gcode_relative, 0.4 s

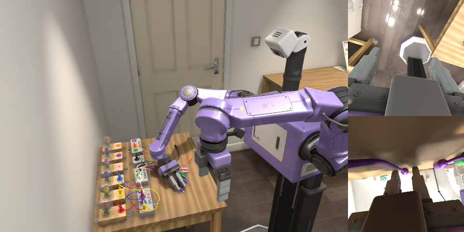R 484 -135 18, -23 80 -55, -96 -27 0, 24. L 531 249 382, 0 0 -100, 0 -100 0, 94. Base. Camera 798 718 882, -30 -83 -47, -93 36 -6

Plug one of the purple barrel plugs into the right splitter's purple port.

T1 G91 G1 X0.4 Y-1.9 Z5.9 A-1.2 B-0.4 C0.5 S0.3
